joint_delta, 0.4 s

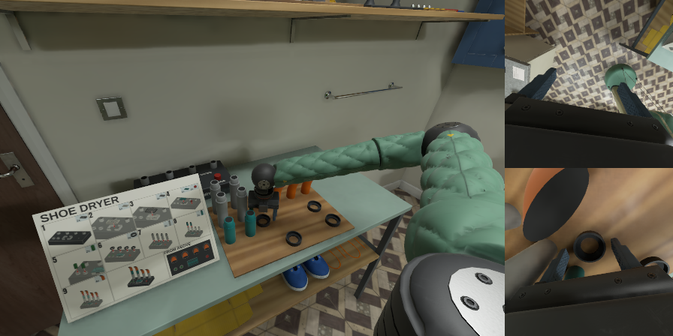R joints 87 75 -108 121 -108 72 -91, 605 -443 37, 7 -6 -100, -64 -77 0, 76. L joints 19 116 -7 102 118 -98 8, 527 693 539, 0 0 -100, 0 -100 0, 110. Torso joints 681. Base. Head -35 33. Camera 131 -51 661, 68 -49 -54, -58 -81 0

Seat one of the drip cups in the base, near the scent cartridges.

R489496497496490489504500 L501500499500500500500500 B500500500 E500500
